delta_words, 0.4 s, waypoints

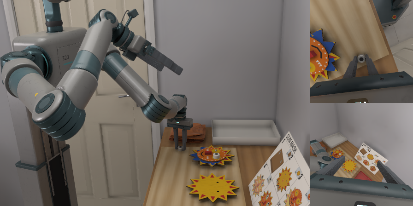R 30 272 1115, 74 63 26, 41 -11 -90, 128. L 91 834 1648, 0 100 0, -90 0 44, 31. Base. Camera 861, -2 33 94, 100 5 0

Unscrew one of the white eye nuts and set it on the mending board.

R right 0 tipaway 0 L down 1 tipaway 0 open 13 B500500500
